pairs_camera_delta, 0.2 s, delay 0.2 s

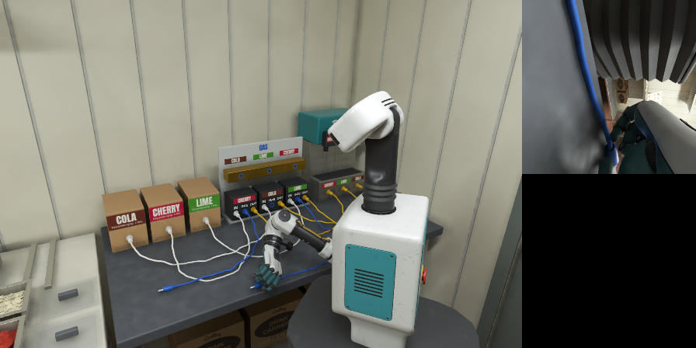R -8 381 1123, -64 77 -8, 48 31 -82, 11, tips 17 29 106, 18 66 107, 7 44 75, -10 40 66, -22 39 59. Base. Camera 753, 0 -94 -35

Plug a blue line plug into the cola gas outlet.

position x=+0 y=+0 z=+0 grip=-8 thumb thumb_x=+0 thumb_y=+4 thumb_z=+0 index index_x=+0 index_y=-8 index_z=+0 middle middle_x=+0 middle_y=+0 middle_z=-1 ring ring_x=+0 ring_y=+0 ring_z=+0 little little_x=+0 little_y=+0 little_z=+0 | base forward=+0 left=+0 turn_left=+0.0
